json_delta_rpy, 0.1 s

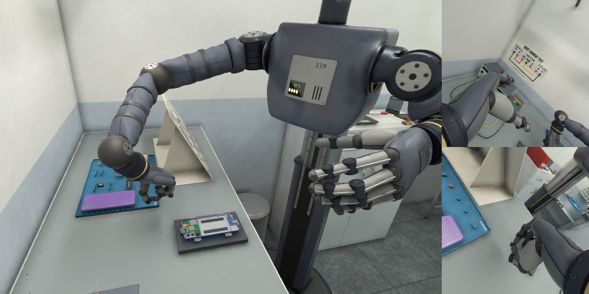R 479 -206 82, 0 -1 -100, -100 6 0, 0, tips 18 35 107, 19 55 108, 7 44 66, -10 42 59, -22 40 54. L 471 201 385, 35 -88 -32, -93 -37 -1, 96, tips 15 12 123, 21 -106 124, 4 -106 125, -13 -107 122, -28 -104 102. Base. Camera 805 311 555, -67 -60 -45, -69 73 5

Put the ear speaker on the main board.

{"right": {"position": {"x": -3.2, "y": 24.7, "z": -5.9}, "rotation": {"roll": 0.1, "pitch": 0.1, "yaw": -6.9}}}
